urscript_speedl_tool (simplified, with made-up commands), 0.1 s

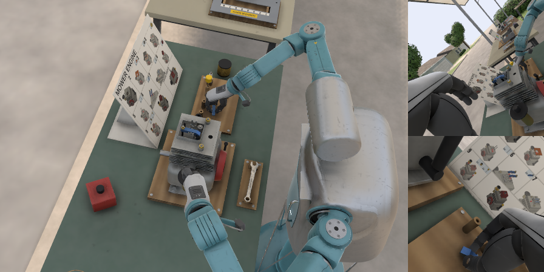R 160 1372 1117, 0 100 0, -100 0 7, 0, tips 15 37 123, 16 58 124, 7 44 65. L 62 1041 565, -8 94 33, 22 34 -91, 82, tips 15 2 125, 21 -96 126, 4 -96 125. Base. Camera 2169, 7 81 58, 100 -9 0

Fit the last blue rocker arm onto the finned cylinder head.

right: speedl(in_tool([0.003, -0.006, 0.003, 0.00, 0.00, 0.00]), a=5)
right: rq_move(255)
right: set_thumb([0.000, 0.000, 0.000])
right: set_index([0.000, -0.010, -0.003])
right: set_middle([0.000, 0.000, 0.000])
left: speedl(in_tool([0.000, 0.000, 0.000, 0.00, 0.00, 0.00]), a=5)
left: rq_move(36)
left: set_thumb([0.000, 0.000, 0.000])
left: set_index([0.000, 0.000, 0.000])
left: set_middle([0.000, 0.000, 0.000])
set_base([0.000, 0.000, 0.00])
